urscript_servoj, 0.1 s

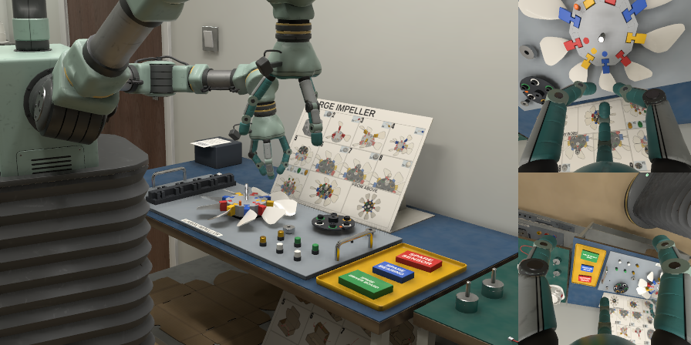R joints -17 132 25 111 -79 94 95, 389 -348 342, 0 0 -100, 0 100 0, 142, tips 0 -82 147, 71 41 147, -71 41 147. L joints 83 25 -83 78 -134 106 138, 607 136 118, 11 -4 -99, -48 87 -9, 29, tips 0 23 146, 20 -11 147, -19 -11 146. Torso joints 356. Base. Camera -177 -1342 584, 43 86 -27, 89 -45 0
servoj([-0.2882, 2.3124, 0.4314, 1.9421, -1.3791, 1.6321, 1.6550]) # right
rq_move(0) # right
set_thumb([0.000, -0.082, 0.147]) # right
set_index([0.071, 0.041, 0.147]) # right
set_middle([-0.071, 0.041, 0.147]) # right
servoj([1.4544, 0.4425, -1.4426, 1.3595, -2.3417, 1.8424, 2.4054]) # left
rq_move(202) # left
set_thumb([0.000, 0.023, 0.146]) # left
set_index([0.020, -0.011, 0.147]) # left
set_middle([-0.019, -0.011, 0.146]) # left
set_torso([0.356])
set_base([0.000, 0.000, 0.0000])

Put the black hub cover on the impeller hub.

servoj([1.5277, 0.3744, -1.4991, 1.2095, -2.2734, 1.9535, 2.2761]) # left
set_thumb([0.000, 0.023, 0.147]) # left
